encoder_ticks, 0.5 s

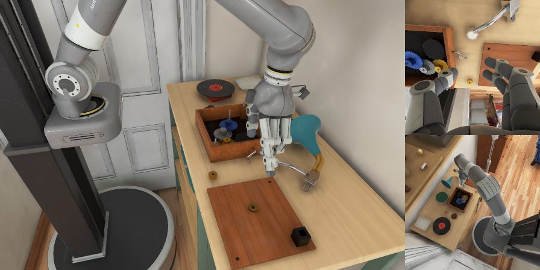R joints 8 30 -27 92 -12 78 30, 545 -270 124, -10 -1 -100, 3 -100 1, 55, tips 0 -45 176, 30 34 178, 0 34 178, -30 125 157. Torso joints 697. Base. Camera 282 -742 550, 17 77 -62, 98 -21 1
2136,2389,1742,3091,1917,2933,2385,55,0,-45,176,30,34,178,0,34,178,-30,125,157,697,0,0,2048

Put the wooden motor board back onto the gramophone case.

2222,2484,1743,2964,1907,2996,2299,44,0,-34,175,30,30,178,0,30,178,-30,124,158,697,0,0,2048
